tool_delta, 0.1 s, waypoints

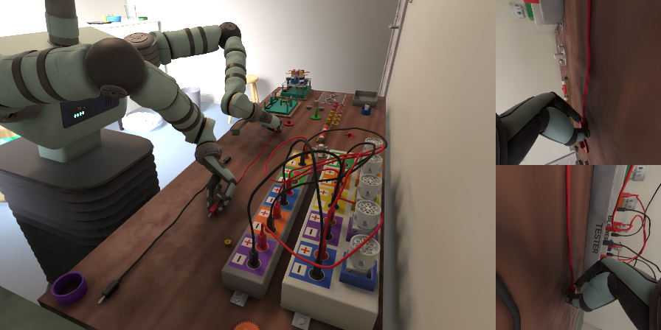R -81 422 525, -28 65 -70, 92 -2 -38, 2, tips 12 29 105, 13 49 106, 6 38 53. L 94 422 953, 29 66 69, -93 2 37, 2, tips 12 -30 105, 13 -50 106, 5 -38 53. Base. Camera 437, -1 51 86, 100 1 0

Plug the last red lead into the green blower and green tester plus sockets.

R501500500499500499498t501508498i502490497m500500500 L501500501499501500499t501492498i501508498m500500500 B500500500
